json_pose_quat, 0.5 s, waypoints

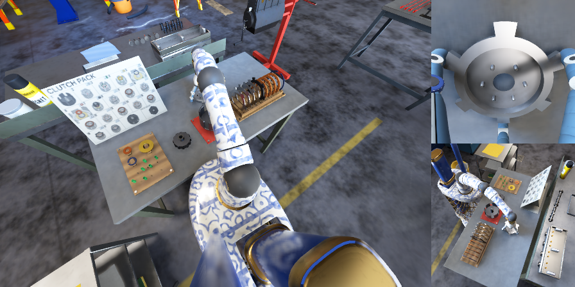R 681 -128 13, 0 2 -100, 71 70 1, 142, tips 0 -84 145, 75 44 144, -74 43 145. Base. Camera -3 122 688, 42 -21 -88, -45 -89 0
{"arm": {"position": [0.681, -0.128, 0.013], "rotation": [0.002, -0.385, -0.923, -0.008], "gripper": 0.142, "thumb": [0.000, -0.084, 0.145], "index": [0.075, 0.044, 0.144], "middle": [-0.074, 0.043, 0.145]}, "base": [0.000, 0.000, 0.000]}

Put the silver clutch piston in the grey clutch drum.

{"arm": {"position": [0.681, -0.128, 0.012], "rotation": [0.001, -0.384, -0.923, -0.008], "gripper": 0.134, "thumb": [0.000, -0.061, 0.150], "index": [0.041, 0.023, 0.152], "middle": [-0.041, 0.024, 0.153]}}
